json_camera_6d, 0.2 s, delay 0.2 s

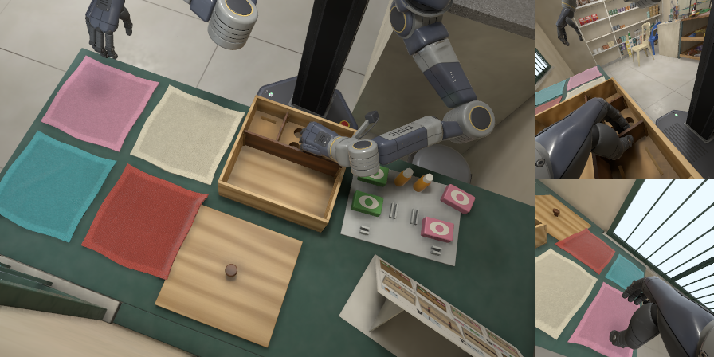R -367 -339 1056, -7 35 93, -40 85 -35, 62, tips 15 8 125, 21 85 125, 4 86 125, -12 86 122, -28 89 109. L 136 -116 1180, 3 1 100, 86 51 -3, 3, tips 15 -37 123, 19 -56 126, 4 -54 125, -13 -50 121, -27 -52 109. Base. Camera 1130, 7 -36 -93
{"right": {"position": [-0.367, -0.339, 1.056], "rotation": [0.912, 0.400, -0.087, -0.404, 0.845, -0.350], "gripper": 0.062, "thumb": [0.015, 0.008, 0.125], "index": [0.021, 0.085, 0.125], "middle": [0.004, 0.086, 0.125], "ring": [-0.012, 0.086, 0.122], "little": [-0.028, 0.089, 0.109]}, "left": {"position": [0.136, -0.116, 1.180], "rotation": [0.511, -0.860, -0.009, 0.859, 0.511, -0.028], "gripper": 0.003, "thumb": [0.015, -0.037, 0.123], "index": [0.019, -0.056, 0.126], "middle": [0.004, -0.054, 0.125], "ring": [-0.013, -0.050, 0.121], "little": [-0.027, -0.052, 0.109]}, "base": [0.000, 0.000, 0.000]}

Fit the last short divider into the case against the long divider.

{"right": {"position": [-0.367, -0.339, 1.056], "rotation": [0.912, 0.400, -0.086, -0.404, 0.845, -0.350], "gripper": 0.063, "thumb": [0.015, 0.008, 0.125], "index": [0.021, 0.085, 0.126], "middle": [0.004, 0.086, 0.125], "ring": [-0.012, 0.086, 0.122], "little": [-0.028, 0.090, 0.109]}, "left": {"position": [0.136, -0.116, 1.180], "rotation": [0.510, -0.860, -0.009, 0.860, 0.510, -0.028], "gripper": 0.016, "thumb": [0.015, -0.032, 0.123], "index": [0.021, -0.062, 0.125], "middle": [0.004, -0.061, 0.125], "ring": [-0.012, -0.060, 0.121], "little": [-0.027, -0.061, 0.109]}, "base": [0.000, 0.000, 0.000]}
